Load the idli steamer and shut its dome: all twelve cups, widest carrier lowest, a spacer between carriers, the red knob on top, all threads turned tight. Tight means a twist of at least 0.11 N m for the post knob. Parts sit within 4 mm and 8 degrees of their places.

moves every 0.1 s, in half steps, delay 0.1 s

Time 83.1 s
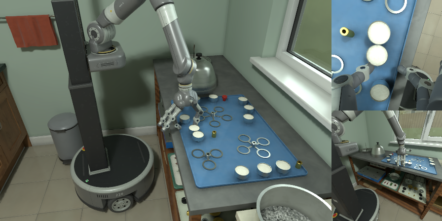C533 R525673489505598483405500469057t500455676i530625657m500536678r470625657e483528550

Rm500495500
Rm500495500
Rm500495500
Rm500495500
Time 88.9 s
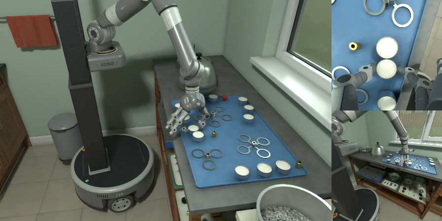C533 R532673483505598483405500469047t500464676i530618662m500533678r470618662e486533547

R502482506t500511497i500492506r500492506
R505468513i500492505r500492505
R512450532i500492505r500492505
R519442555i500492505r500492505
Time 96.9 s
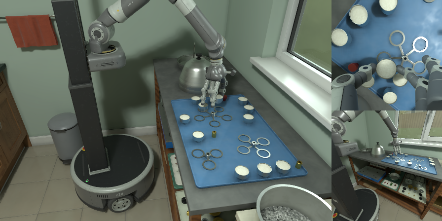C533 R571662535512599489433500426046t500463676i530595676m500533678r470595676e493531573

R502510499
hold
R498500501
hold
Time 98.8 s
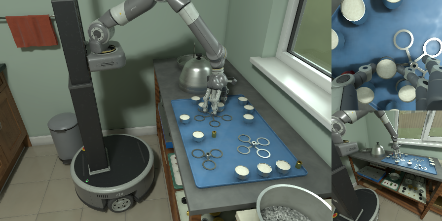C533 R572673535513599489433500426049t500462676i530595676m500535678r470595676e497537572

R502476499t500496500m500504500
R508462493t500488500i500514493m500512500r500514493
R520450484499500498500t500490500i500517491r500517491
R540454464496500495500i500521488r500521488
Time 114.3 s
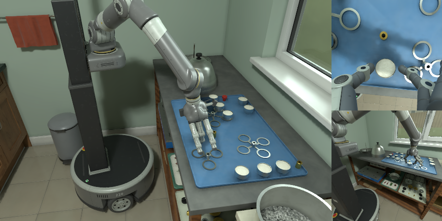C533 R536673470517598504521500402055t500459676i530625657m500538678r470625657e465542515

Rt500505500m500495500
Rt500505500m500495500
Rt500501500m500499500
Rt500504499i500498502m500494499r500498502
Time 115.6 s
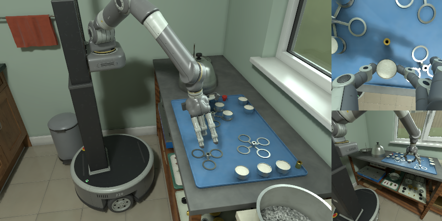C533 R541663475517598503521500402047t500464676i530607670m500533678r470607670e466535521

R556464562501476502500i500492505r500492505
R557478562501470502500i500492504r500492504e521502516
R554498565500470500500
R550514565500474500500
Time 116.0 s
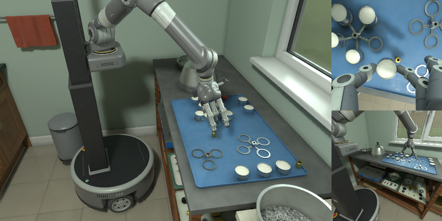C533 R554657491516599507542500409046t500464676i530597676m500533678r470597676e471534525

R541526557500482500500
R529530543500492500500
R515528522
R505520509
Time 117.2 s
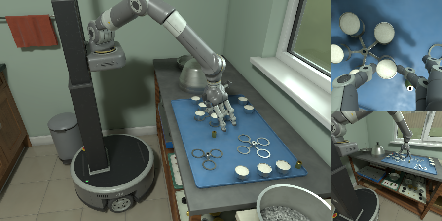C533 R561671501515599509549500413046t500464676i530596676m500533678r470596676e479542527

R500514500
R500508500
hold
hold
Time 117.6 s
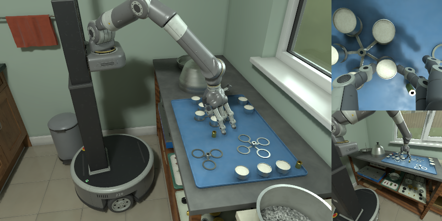C533 R561673501515599508549500413046t500464676i530596676m500533678r470596676e479544526

hold
R500500500t500505499i500499500m500492498r500499500
R500502500t500499500i500501500m500499500r500501500
R500500500t500498500i500501500m500501500r500501500
R500494500t500497500m500503500
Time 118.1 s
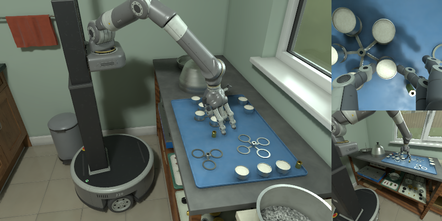C533 R561673501515599508549500413049t500462676i530597676m500535678r470597676e479544526

R500486500t500497500i500499500m500504500r500499500
R499476503t500493500i500507496m500507500r500507496
R497458503502494495500t500494500i500517490r500517490
R498442505507488491500t500496500
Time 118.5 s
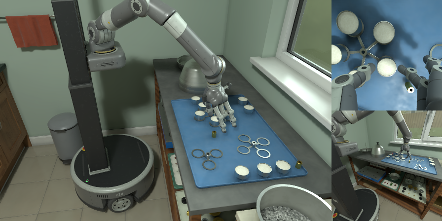C533 R561666502517598510552500415062t500456676i530607670m500541678r470607670e477540527

R495440515510482486500i500516489r500516489
R495454532513476482500i500513490r500513490
R499476543514476482500i500511492r500511492e451498461
R504498550517476483500e462518455
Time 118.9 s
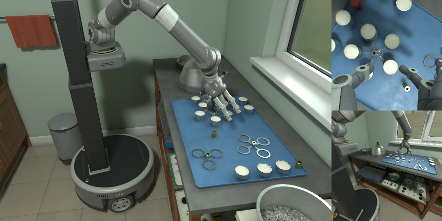C533 R561657509526594522566499425063t500456676i530623658m500542678r470623658e467535521

R503516552517476483500i500503497r500503497e473530457
R502526551518478485500i500501499r500501499
R500528534513486489500
R500522517508492493500
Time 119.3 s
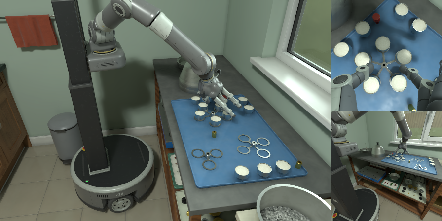C533 R561662518531588535575500434063t500456676i530625657m500542678r470625657e462542513

R498514507
hold
hold
hold
R500502500t500505500m500495500
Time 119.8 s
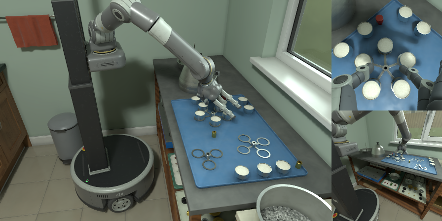C533 R561663519532587537576500435063t500456676i530625657m500542678r470625657e462544511

R500506500
R500508500t500505500m500495500
R500508500t500505500m500495500
R500508500t500505500m500495500
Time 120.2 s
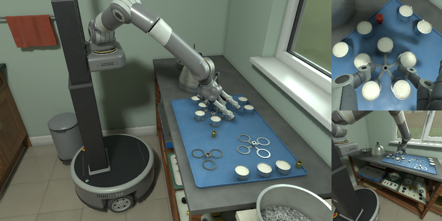C533 R561665519531587537576500435053t500460676i530625657m500537678r470625657e462545511

R500508500t500505500m500495500
R500508500t500506500m500495500
R500510500t500506500m500495500
R500518500t500506500m500495500
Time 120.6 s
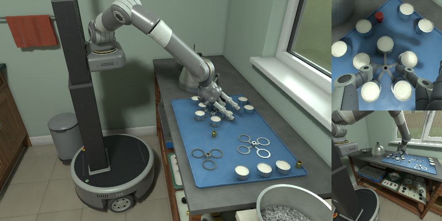C533 R561667519531587537576500435041t500467676i530625657m500531678r470625657e463546511

R500526500t500506500m500495500
R500530500t500506500m500495500
R500528500t500506500m500495500
R501526502t500506500m500495500
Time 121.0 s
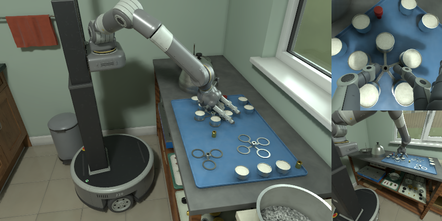C533 R561673519531587537576500435028t500473676i530625657m500525678r470625657e464550510

R500520500t500506500m500495500
R498512501t500501500m500495500
Rt500499500m500495500
Rm500498500
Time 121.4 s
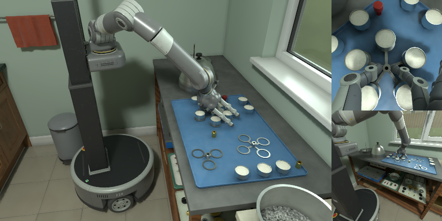C533 R561675519531587537576500435020t500476676i530625657m500519678r470625657e465552509

Rt500509497i500497503m500488495r500497503
R501504502t500518494i500493506m500476489r500493506
Rt500524490i500493506m500467483r500493506
Rt500522491i500492506r500492506
Ri500492506m500467483r500492506
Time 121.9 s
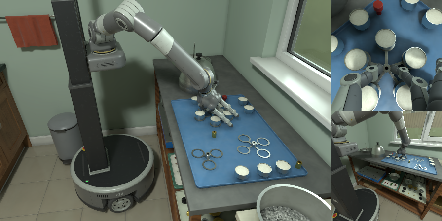C533 R561676519531587537576500435015t500480675i530616664m500518677r470616664e465552509

Ri500492506r500492506
R500502500500500500500i500508493r500508493
hold
Ri500511491r500511491
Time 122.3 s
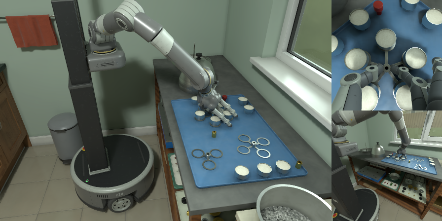C533 R561676519531587538577500436015t500480675i530621660m500518677r470621660e465552509

Ri500507494r500507494
hold
hold
hold
hold
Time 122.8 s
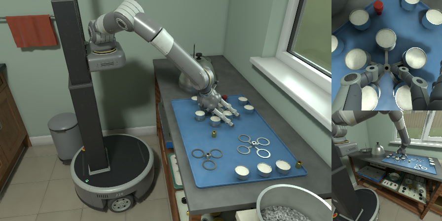C533 R561676519531587537577500436015t500480675i530626656m500518677r470626656e465552509

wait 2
R500496500
R500490500
R500486500500500500500
R500488500
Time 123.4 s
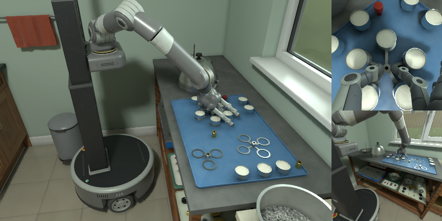C533 R561674519531587537577500436015t500480675i530626656m500518677r470626656e465551510

R500490500
R500492500
R500490500
R500484500
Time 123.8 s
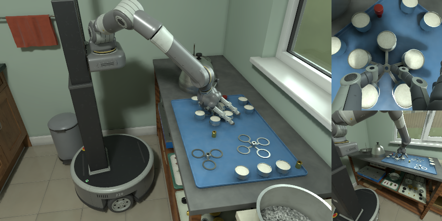C533 R561672519531587537577500436015t500480675i530626656m500518677r470626656e464550510

R501470502
R499456503
R497438510
R498424518
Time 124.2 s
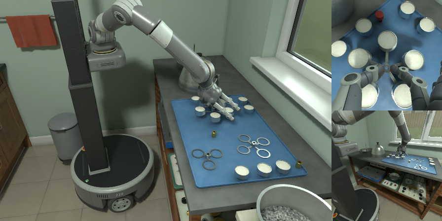C533 R561662520531587537576500436015t500480675i530626656m500518677r470626656e462544512

R497416533
R497416544e480444527
R496422553
R496426557
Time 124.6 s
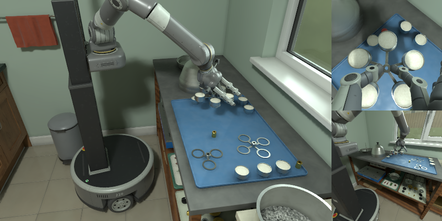C533 R560645530531588537576500435015t500480675i530626656m500518677r470626656e458531518

R496430563
R496434568
R494438570
R493442573
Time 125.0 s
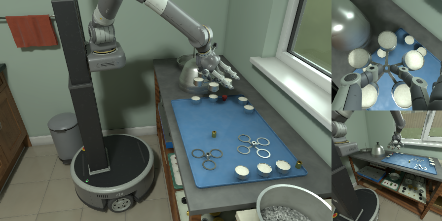C533 R559632543531588537576500435015t500480675i530626656m500518677r470626656e455519528

R493446577
R494450579
R495456583
R493460584e491472538
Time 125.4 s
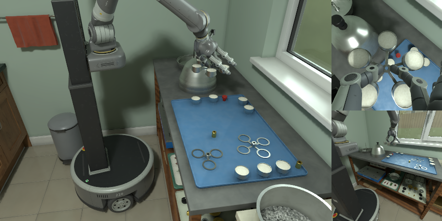C533 R558622561531588537576500435015t500480675i530626656m500518677r470626656e452510539

R492464586500496500500
R492466586
R493472588
R493476588502496499500
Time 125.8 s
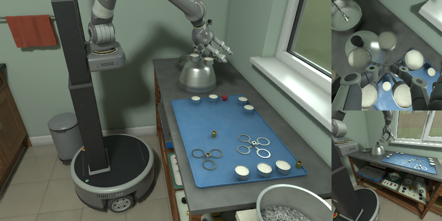C533 R556615580530588537577500437015t500480675i530626656m500518677r470626656e450504548

R493480590
R493484590501496502500
R494486592
R494488592500496500500
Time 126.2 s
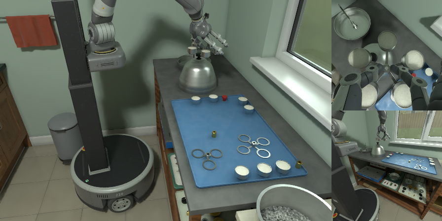C533 R555612603529588538579501439015t500480675i530626656m500518677r470626656e451501557

R493494590
R493498590502496499500
R494500592e517500528
R494500592499498498500e519502529
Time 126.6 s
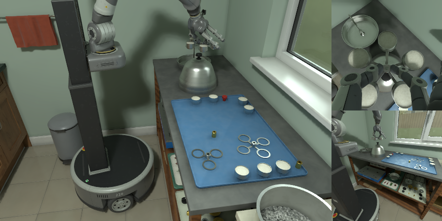C533 R553612624528588539581501441015t500480675i530626656m500518677r470626656e454500564

R494504592499496498500e522502535
R494506592e525506538
R496510591502496499500
R495512589
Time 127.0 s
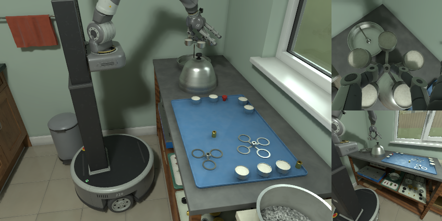C533 R552615644527588540582501443015t500480675i530626656m500518677r470626656e460502572

R495512589500498500500
R493512590500498500500
R495514589499496498500
R497518589
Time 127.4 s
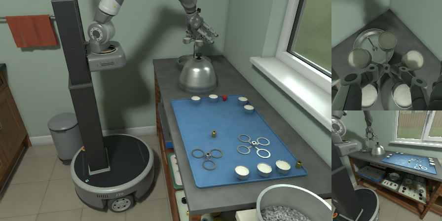C533 R551618662526588540583501445015t500480675i530626656m500518677r470626656e466505583

R497518589502498499500
R499520588502498499500
R501520581
R500518573499498498500
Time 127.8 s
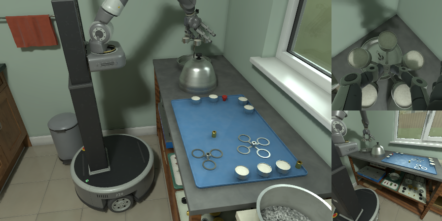C533 R551623681525588541584501446015t500480675i530626656m500518677r470626656e472510595

R499516560
R499516548
R501514530
R499512515502498499500
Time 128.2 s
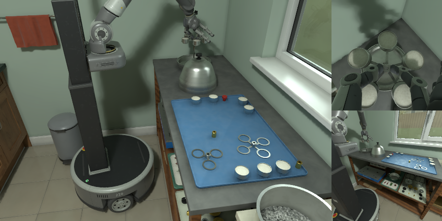C533 R551628692525588541585500447014t500480675i530626656m500518677r470626656e475514604

hold
hold
hold
hold
R500498500
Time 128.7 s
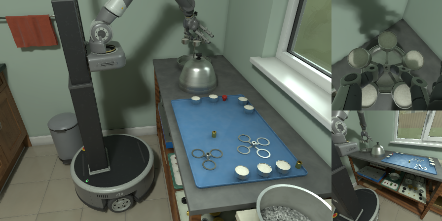C533 R551629693525587541585500447015t500480675i530626656m500518677r470626656e476514604

hold
R500502500500498500500
R500506500500496500500
R500508500500496500500
R500506500500494500500
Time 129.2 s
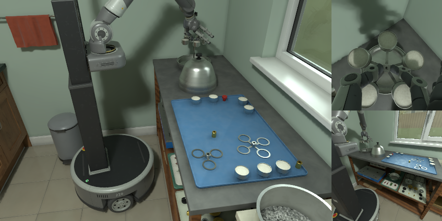C533 R551630693524588542586500449015t500480675i530626656m500518677r470626656e478515604

R497506499500494500500
R499508498500496500500
R499510498500496500500
R500504500500496500500
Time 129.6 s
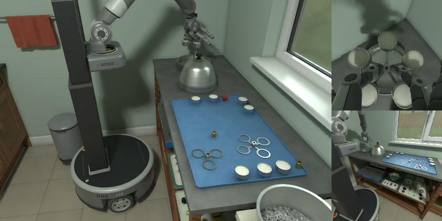C533 R551633693523588543588500452014t500480675i530626656m500518677r470626656e480517603

hold
R497496499
hold
hold
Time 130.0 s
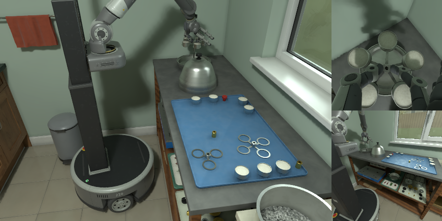C533 R551633693522588543588500453014t500480675i530626656m500518677r470626656e480517603

hold
R499506498
R499516498e512512498
R500524500
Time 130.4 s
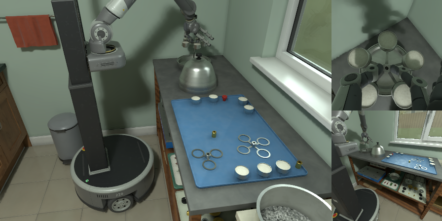C533 R551635693522588543588500453014t500480675i530626656m500518677r470626656e481519603

R500524500
R497526499
R499526498
R499526498
